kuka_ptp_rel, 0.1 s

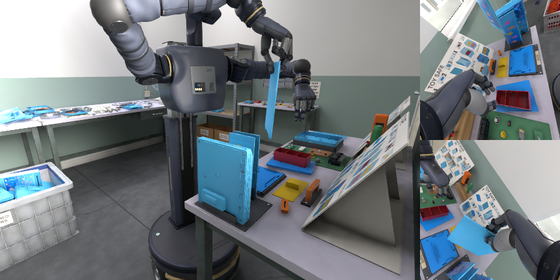R joints 115 32 -87 105 95 -66 32, 493 -1 392, 3 3 -100, 69 73 4, 0, tips 15 41 123, 24 53 125, 6 53 125, -10 43 55, -22 42 51. L joints 58 89 -57 131 92 -55 -2, 402 277 208, -1 0 -100, -72 70 1, 20, tips 15 -29 124, 24 -64 125, 6 -64 125, -10 -40 66, -21 -39 59. Torso joints 649. Base. Camera 914 -519 381, -79 54 -30, 57 82 -1

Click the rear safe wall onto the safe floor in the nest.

R: PTP_REL {A1 -0.71, A2 -2.03, A3 -2.35, A4 1.44, A5 -4.97, A6 -0.01, A7 7.86}
L: PTP_REL {A1 -0.10, A2 0.00, A3 -0.09, A4 -0.01, A5 -0.11, A6 0.14, A7 -0.02}
L: GRIP(19.4)
SET_torso({t1 0.8})
